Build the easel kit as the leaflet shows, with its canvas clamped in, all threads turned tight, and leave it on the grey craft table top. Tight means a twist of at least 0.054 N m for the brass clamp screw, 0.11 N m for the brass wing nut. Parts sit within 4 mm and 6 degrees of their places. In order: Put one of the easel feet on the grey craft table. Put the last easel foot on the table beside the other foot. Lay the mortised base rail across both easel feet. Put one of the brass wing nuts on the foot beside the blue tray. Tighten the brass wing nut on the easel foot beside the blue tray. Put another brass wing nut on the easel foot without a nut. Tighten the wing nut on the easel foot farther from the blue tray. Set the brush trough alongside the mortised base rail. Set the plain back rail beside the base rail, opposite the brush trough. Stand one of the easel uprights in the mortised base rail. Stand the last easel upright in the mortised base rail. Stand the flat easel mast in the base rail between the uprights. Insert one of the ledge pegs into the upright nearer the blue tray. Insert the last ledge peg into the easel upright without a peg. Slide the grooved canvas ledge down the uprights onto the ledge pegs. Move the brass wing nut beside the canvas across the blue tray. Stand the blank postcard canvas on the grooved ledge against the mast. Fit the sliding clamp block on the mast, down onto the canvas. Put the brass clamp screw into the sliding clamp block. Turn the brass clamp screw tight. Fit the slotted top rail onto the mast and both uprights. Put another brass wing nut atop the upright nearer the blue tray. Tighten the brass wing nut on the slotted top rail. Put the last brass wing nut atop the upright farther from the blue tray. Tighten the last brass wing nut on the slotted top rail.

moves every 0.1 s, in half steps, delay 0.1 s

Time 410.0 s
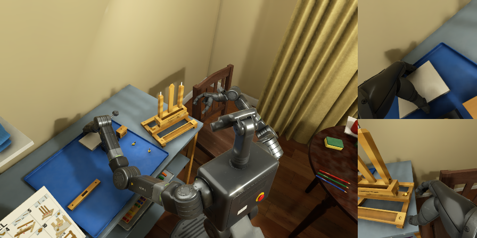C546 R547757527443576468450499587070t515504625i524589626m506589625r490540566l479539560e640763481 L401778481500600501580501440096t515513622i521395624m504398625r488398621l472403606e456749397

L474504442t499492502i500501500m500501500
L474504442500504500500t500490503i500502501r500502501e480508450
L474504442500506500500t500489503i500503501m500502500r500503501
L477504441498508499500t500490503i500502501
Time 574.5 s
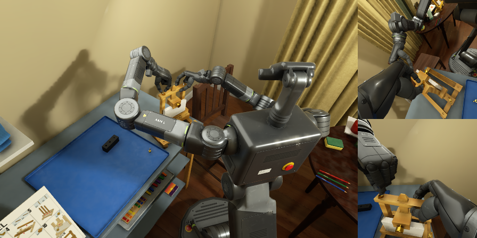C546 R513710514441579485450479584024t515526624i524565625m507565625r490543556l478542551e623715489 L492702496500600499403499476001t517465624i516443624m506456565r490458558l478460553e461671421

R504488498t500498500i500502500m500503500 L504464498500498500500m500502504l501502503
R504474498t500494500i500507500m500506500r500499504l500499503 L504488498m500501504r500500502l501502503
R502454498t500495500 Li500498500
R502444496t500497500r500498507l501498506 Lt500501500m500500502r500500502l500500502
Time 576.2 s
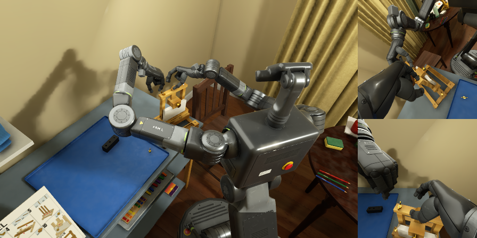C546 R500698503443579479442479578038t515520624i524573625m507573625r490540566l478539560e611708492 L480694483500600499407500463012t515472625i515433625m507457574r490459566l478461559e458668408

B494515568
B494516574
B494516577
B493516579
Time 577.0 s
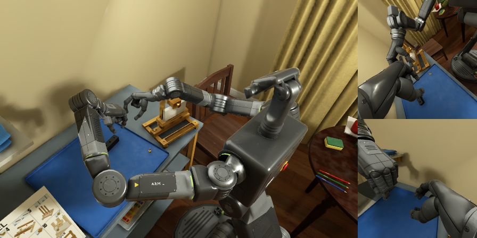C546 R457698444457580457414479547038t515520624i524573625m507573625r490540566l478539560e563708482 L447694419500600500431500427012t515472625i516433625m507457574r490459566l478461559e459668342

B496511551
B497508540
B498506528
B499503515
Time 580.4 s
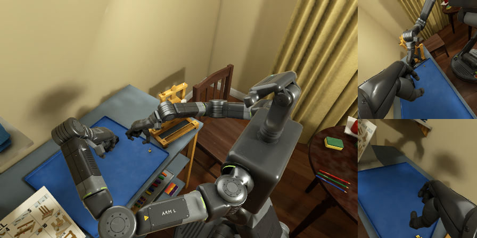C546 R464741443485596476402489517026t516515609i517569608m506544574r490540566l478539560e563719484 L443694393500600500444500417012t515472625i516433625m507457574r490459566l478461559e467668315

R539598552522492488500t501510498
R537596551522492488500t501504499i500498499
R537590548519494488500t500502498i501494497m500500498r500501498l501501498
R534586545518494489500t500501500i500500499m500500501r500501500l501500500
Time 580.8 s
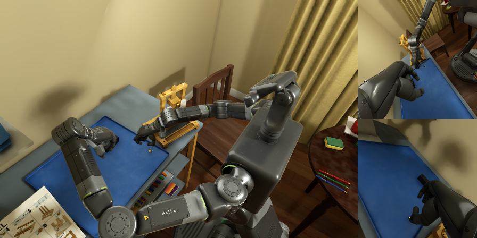C546 R472761454494599491401495510015t517525606i517565608m506544574r490540566l478539560e570722487 L443694393500600500444500417012t515472625i516433625m507457574r490459566l478461559e467668315

R527564536515496492500t501503501i500501501m500500501
R518544525511496494500t501502500i500499500m500500501
R510518512t501507498i501493498m500500497r500500497l500500498
Rt500501500i500501500m501500500r500499500l500501500
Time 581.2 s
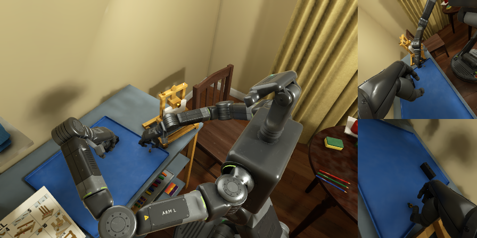C546 R476773461500600500400500507012t517527606i518563607m506544574r490541566l479539560e574724488 L443694393500600500444500417012t515472625i516433625m507457574r490459566l478461559e467668315

R503498500m500500501r500500501
Rl500500501
hold
R501510501
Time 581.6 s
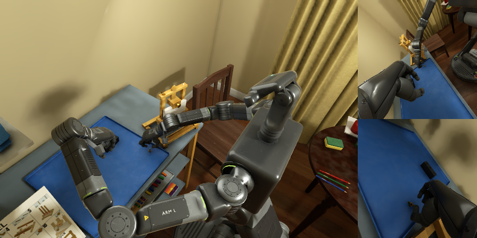C546 R477773461500600500400500507011t517528606i518565607m506544574r490540566l479539560e575725488 L443694393500600500444500417012t515472625i515433625m507457574r490459566l478461559e467668315

R501532501e500506494
R503546503e500510492
R501544501501500501500
R503532500
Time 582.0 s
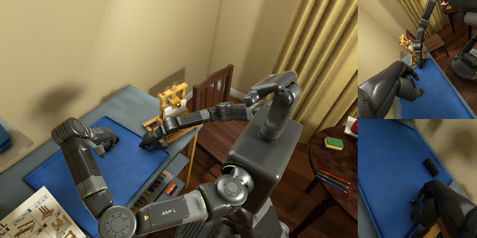C546 R476780461500600500400500507012t517528606i518565607m506544574r490540566l479539560e575726487 L443694393500600500444500417012t515472625i516433625m507457574r490459566l478461559e467668315

hold
hold
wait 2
Rt500503500i500498500
Rt500505500i500496500
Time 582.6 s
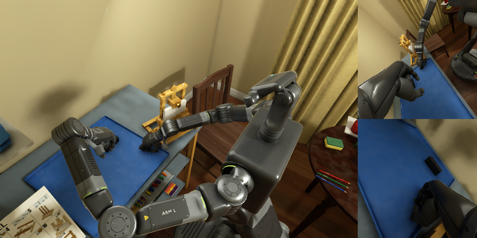C546 R477783461500600501400500507012t517528606i518565607m506544574r490540566l479539560e575727486 L443694393500600500444500417012t515472625i516433625m507457574r490459566l478461559e467668315

Ri500496501
Rt500503500i500495500
Ri500495500
Rt500502500i501495500
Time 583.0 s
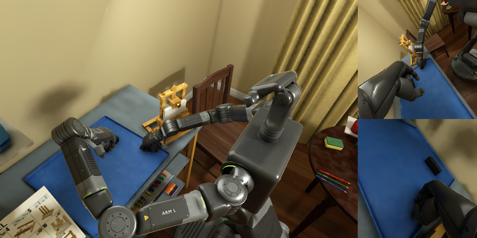C546 R477783461500600501400500507004t517533606i518560608m506543574r490540566l479539560e575727486 L443694393500600500444500417012t515472625i516433625m507457574r490459566l478461559e467668315

Rt500502500i501495500
Rt500499499i500499499r500500499
Rt501502498i501497498m500500498r500500497l500500498
Rt501504497i501497497m500500497l501500497
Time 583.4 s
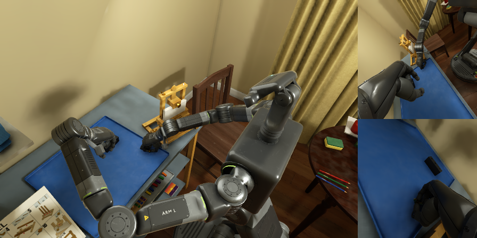C546 R476783461500600501400500507003t517533607i519558609m506543574r490540566l479539560e575727486 L443694393500600500444500417012t515472625i516433625m507457574r490459566l478461559e467668315

Rt501505498i501496498m500500497r500500497
Ri500496498m500500497r500500497l501501497
Rm500500497r500500497
Ri500495498m500500497r500500497l500500498
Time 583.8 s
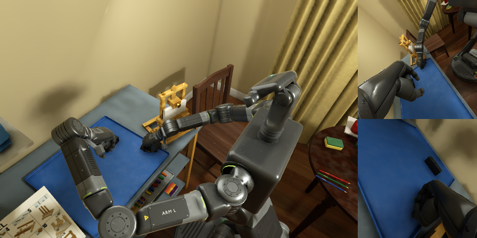C546 R477783461500600501400500507001t518534606i519557607m506544570r490540562l479540556e575727486 L443694393500600500444500417012t515472625i516433625m507457574r490459566l478461559e467668315

Rt500504499m500500497r500500497l500500498
hold
R503480500m500500497r500501497l500501498
R503448500
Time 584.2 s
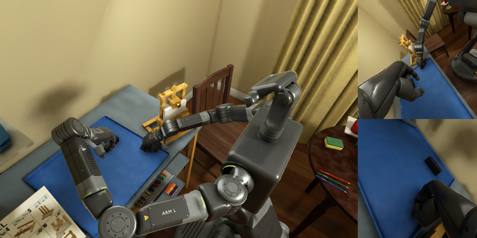C546 R477783461500600501400500507001t518534606i518557608m506544567r490540559l479540553e575727486 L443694393500600500444500417012t515472625i516433625m507457574r490459566l478461559e467668315

R501438501m500500497l500501498
R501462501
Rm500501498r499501499l500501499
R503498500
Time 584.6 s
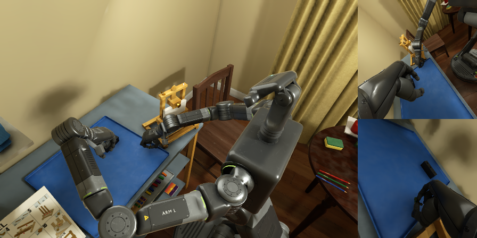C546 R476775461500600501400500507001t518534606i518557608m506544563r490541557l478541551e575725488 L443694393500600500444500417012t515472625i516433625m507457574r490459566l478461559e467668315

hold
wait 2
Re493486510
Re487464523
Re481446532
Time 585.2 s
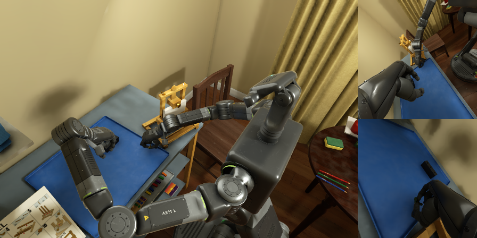C546 R477775461500600501400500507002t518534606i518557608m506545562r490542556l478542551e575724489 L443694393500600500444500417012t515472625i516433625m507457574r490459566l478461559e467668315

Re479440532
Re477438528
Re474438522
Re475438518
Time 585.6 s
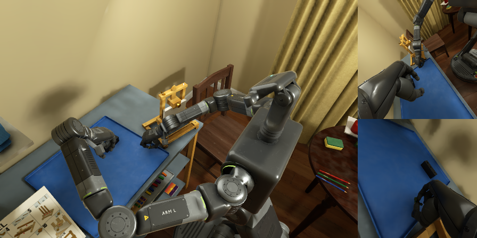C546 R476775461500600501400500507002t518534606i518557608m506545562r490542556l478542551e571713495 L443694393500600500444500417012t515472625i516433625m507457574r490459566l478461559e467669315

Re472438512
Re471436508
Re469438504
Re466436498
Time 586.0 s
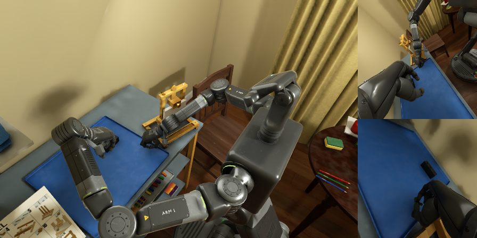C546 R477775461500600501400500507002t518534606i518557608m506545562r490542556l478542551e565700498 L443694393500600500444500417012t515472625i516433625m507457574r490459566l478461559e467668315

Re476454497
hold
hold
hold
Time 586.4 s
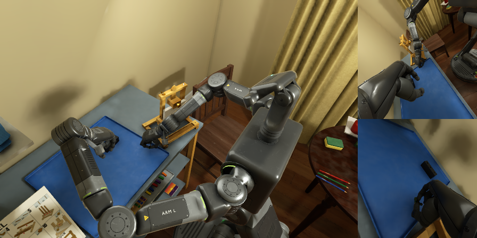C546 R476775461500600501400500507002t518534606i518557608m506545562r490542556l478542551e561691498 L443694393500600500444500417012t515472625i516433625m507457574r490459566l478461559e467668315

Lt499503500i500497501m500499502
Lt499512502i500486503m499500514
Lt499526501i501474501m498486536
Lt500532499i504471499m498453547
Lt501528497i507476497m499445535
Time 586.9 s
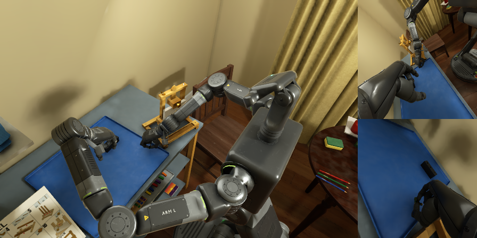C546 R477775461500600501400500507002t518534606i518557608m506545562r490542556l478542551e561691498 L443694393500600500444500417044t514491626i516413628m505451602r490459566l478461559e467668315

Li507486497m502455514
Lm502476500
hold
Lt500495501i500501500m500499499
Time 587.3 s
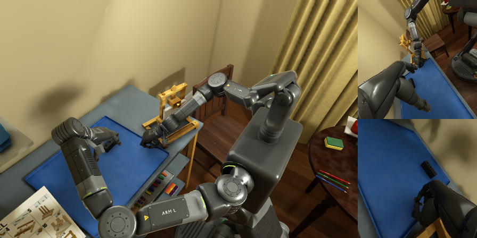C546 R477775461500600501400500507002t518534606i518557608m506545562r490542556l478542551e561691498 L443694393500600500444500417096t515512623i524394624m506396626r490459566l478461559e467668315

L508496512501496501500t500489501i500507501m500508500
L515492528503490500500t500485501i500512501m500513500
L528488558506480500500t499487500i500514500m500512500
L541486585507468498500t499488500i500512500m500512500
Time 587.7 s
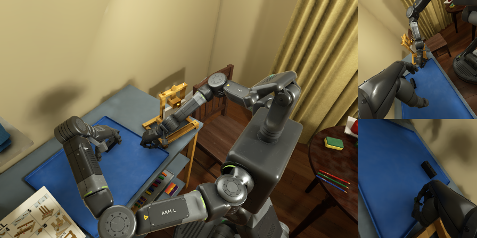C546 R476775461500600501400500507002t518534606i518557608m506545562r490542556l478542551e561691498 L444693397500600501448501415080t516499624i524404625m506405625r490459566l478461559e467668316

L549488606508462497500t500486500i500512500m500512500
L554492615508458494500t500486500i500513500m500512500e491486536
L554496615508460491500t500490500i500512500m500512500
L557498615508460486500t500497500i500505500m500505500
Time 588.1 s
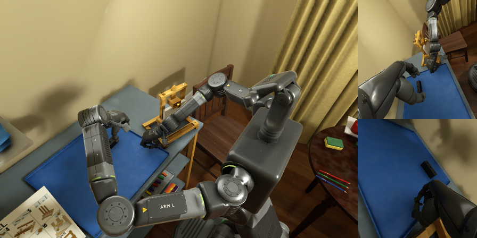C546 R477775461500600501400500507002t518534606i518557608m506545562r490542556l478542551e561691498 L453692418503600506472506404048t515483624i523421625m506420625r490459566l478461559e466667321

L557494615506464481500t500498500i500505500m500505500
L557488612506466479500t501500500i500501500m500501500
L558482614508468477500t500501500e496480578
L558482614510470477500t500499500i500501500m500501500e500480576
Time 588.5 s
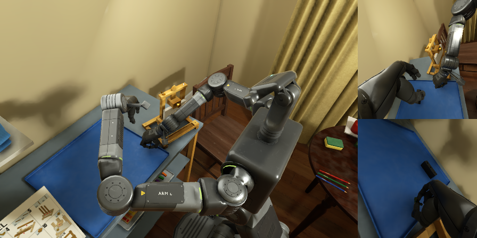C546 R476775461500600501400500507002t518534606i518557608m506545562r490542556l478542551e561691498 L465690441514598512497512401040t515480624i523426625m506425625r490459566l478461559e464665335

L558482611512470475500t500495499i500503499m500503499r500500498l501500499e503486579
L560488612512466473500t500499500i501500500m501500500r500501500l501500500e507486580
L558498611509466470500t500496500i500502500m500502500r500500499
L559510610507464469500t500501500i500498500m500499500r500500501l500500501
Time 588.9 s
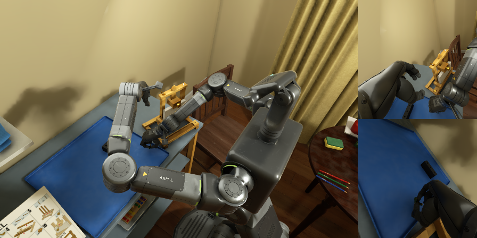C546 R477775461500600501400500507002t518534606i518557608m506545562r490542556l478542551e561691498 L476688464527593523521517404037t515478624i524427625m506427625r490460566l479461559e464661350

L561522608506464467500t500501500i500500501m500501500
L561530605504464466500i500499500e526500590
L559540598502464466500
L554546591500466467500
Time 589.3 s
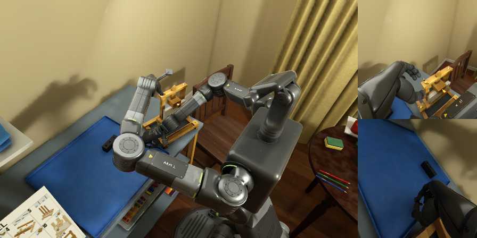C546 R477775461500600501400500507002t518534606i518557608m506545562r490542556l478542551e561691498 L487692484540586532544513411037t515479624i524427626m506427625r490460566l479461560e468661368

L544544570498472473500
L530534547498480479500
L516518523500488489500
hold
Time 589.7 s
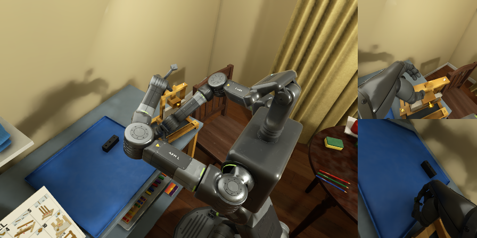C546 R477775461500600500400500507002t518534606i518557608m506545562r490542556l478542551e561691498 L497700500550577540563501422037t515479624i524427625m506427625r490460566l479461560e474664383

L500498497500498500500
hold
hold
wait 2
L500498497
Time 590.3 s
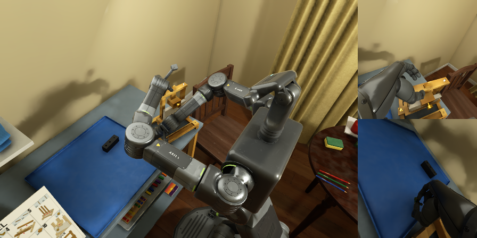C546 R477775461500600501400500507002t518534606i518557608m506545562r490542556l478542551e561691498 L497701501549577541564500423037t515479624i524427625m506427625r490460566l479461560e475665384

L500498494
Rt499503499i501495497r500501500
hold
hold
R514486499497506497500
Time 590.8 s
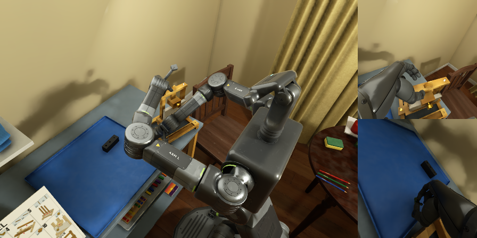C546 R477775461500600501400500507002t517534606i519557608m506545562r490542556l478542551e561691498 L497701500549577541564500423037t515479624i524427625m506427625r490460566l479461560e475665384

R530474500495514493500
R554452501491526489500e529468527
R574434503488534483500e540456534
R582414505487538482500e544444535
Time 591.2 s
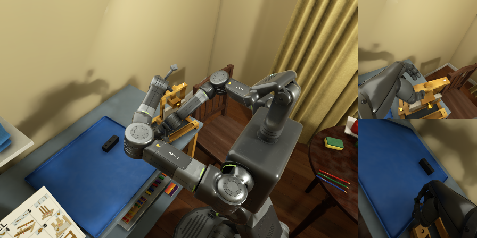C546 R482770461504600497401504516002t517534606i519557608m506545562r490543556l478542551e564688501 L497701500549577541564500423037t515479624i524427625m506427625r490460566l479461560e474665383

R581406507488536481500e547442532
R577400511492534482500e542434525
R571394517497530483500
R566394526502526486500
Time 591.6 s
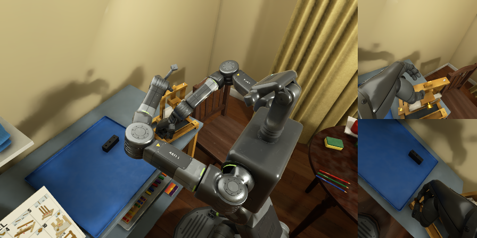C546 R499752463513598487410517539002t517534606i519557608m506545562r490543556l478542551e574677507 L497701501549577541564500423037t515479624i524427625m506427625r490460566l479461560e474665383

R562394533505524488500
R560396544507522493500
R559398554508522494500e566444512
R556408566511522497500e568452509
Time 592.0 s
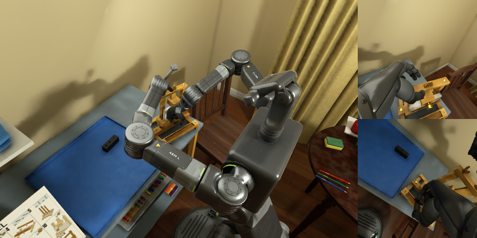C546 R511732470517598487419522555002t517534606i519557608m506545562r490543556l478542551e585665511 L497701501549577541564500423037t515479624i524427625m506427625r490460566l479461560e474665384

R554412574513526498500e572460507
R553422584514528499500e574472506
R550432590516532501500e571478503
R542438599517540505500
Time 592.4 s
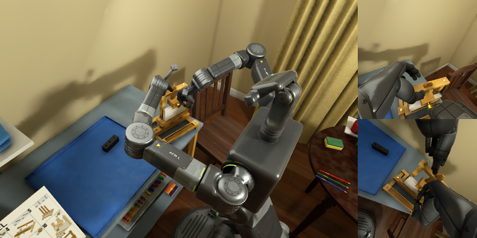C546 R522715485516598491430518570002t517534606i519557608m506545562r490543556l478542551e600657513 L497701501549577541564500423037t515479624i524427625m506427625r490460566l479461560e474665384

R529448604516546506500
R504458605515554511500
R480472598512558514500
R460490575509552514500
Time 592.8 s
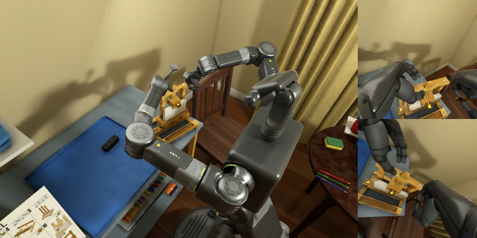C546 R528704506509600497455507589002t517534606i519557608m506545562r490543556l478542551e609655513 L498701501549577541564500423037t515479624i524427625m506427625r490460566l479461560e474665383

R455504551508542512500e456496497
R467512524505524507500
R485510508503512506500
R499506499
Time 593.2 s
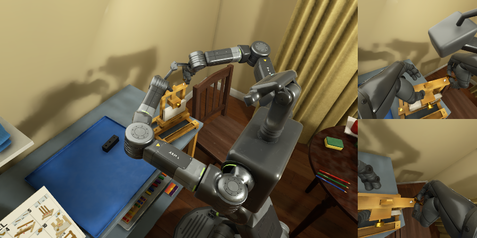C546 R520705519501600500482500598002t517534606i519557608m506545562r490543556l478542551e601654513 L497701501549577541564500423037t515479624i524427625m506427625r490460566l479461560e474665383

hold
hold
hold
hold
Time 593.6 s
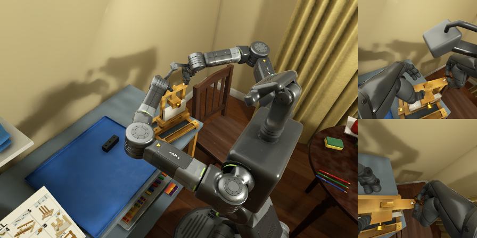C546 R520706519500600501484499599002t517534606i519557608m506545562r490543556l478542551e601655513 L498701501549577541564500423037t515479624i524427625m506427625r490460566l479461560e474665383

hold
hold
R498498493
hold
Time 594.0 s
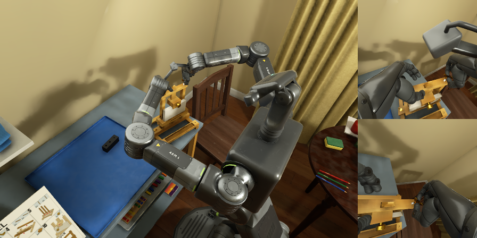C546 R520706519500600501484499599002t517534606i519557608m506545562r490543556l478542551e601655513 L497701501549577541564500423037t515479624i524427625m506427625r490460566l479461560e474665383

hold
hold
L498518496
R501496496 L498538496e499516501
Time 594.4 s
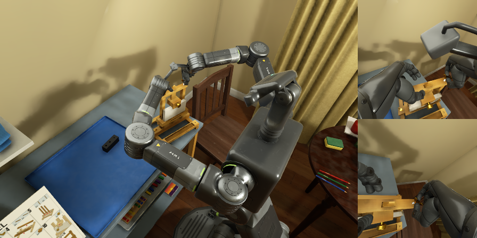C546 R519706518500600501484499599002t517534606i519557608m506545562r490543556l478542551e601655513 L497701501549577541564500423037t515479624i524427625m506427625r490460566l479461560e474665383

L498544496e499518499
L500532497
Rt501504499 L501520496
hold
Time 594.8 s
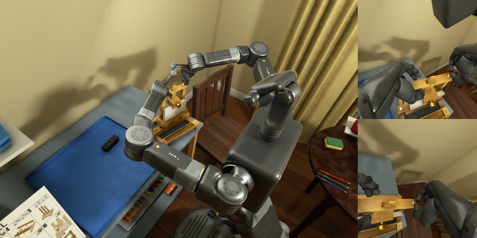C546 R519706518500600500484499599002t517534606i519557608m506545562r490543556l478542551e601655513 L497709500549577541564500423037t515479624i524427625m506427625r490460566l479461560e474668383

hold
hold
hold
Lt500496500i500504500m500504500
R500498497
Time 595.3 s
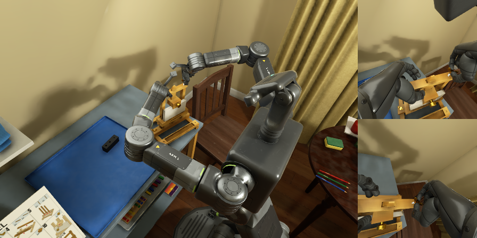C546 R519706518500600501484499599002t518534606i519557608m506545562r490543556l478542551e601655513 L497709500549577541564500423037t515479624i524427625m506427625r490460566l479461560e474668383

Lt500496500i500504500m500504500
Lt500496500i500504500m500504500
Li500504500m500504500
Lt500497500i500504500m500504500
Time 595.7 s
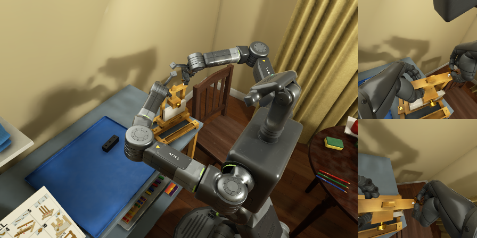C546 R519706518500600500484499599002t518534606i519557608m506545562r490543556l478542551e601655513 L497709500549577541564500423027t515474624i524432625m506432625r490460566l479461560e474668383

Lt500499500i500504500m500499500
Li500499500m500501500
Lt501489497i499504499m500505498r500500498l500500498
Lt502479493i498509497m499511496r500500497
Lt502473490i498513496m499513495l501500497
Lr500500497
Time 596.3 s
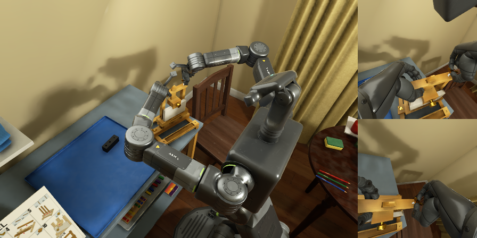C546 R519706518500600500484499599002t518534606i519557608m506545562r490543556l478542551e601655513 L497709500549577541564500423022t515471624i523435625m506435625r490460565l479461558e474668383

L500500497i499513496m500513495r500500497l501499497
L500506497r500500497
L500508497t502477492i499512496m499512495r500500497l500500498
Lt502474491i498513496m499513495l500500498
